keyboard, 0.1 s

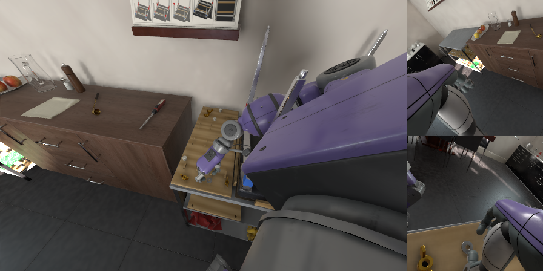R 20 507 267, 1 100 -3, -85 -1 -52, 19, tips 17 23 106, 17 70 107, 7 44 74, -10 41 66. L -520 -57 -177, 0 100 0, 77 0 -64, 96, tips 15 12 123, 21 -106 124, 4 -106 125, -13 -107 122. Base. Head -50 45. Camera 533, 0 71 71, 100 0 0

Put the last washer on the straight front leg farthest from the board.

R> f5
